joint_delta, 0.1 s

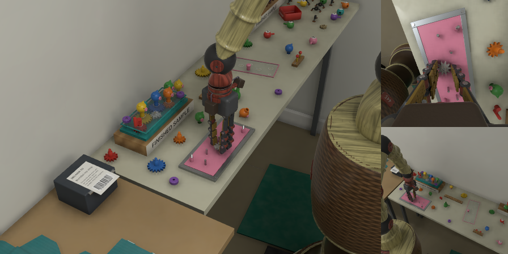R joints -4 8 40 107 2 24 -63, 481 52 42, -1 -1 -100, 90 -43 -1, 31. Torso joints 208. Base. Camera 247 1080 931, 23 -75 -62, -96 -28 -2

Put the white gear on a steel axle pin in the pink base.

R500508505496502490498490 B500500500
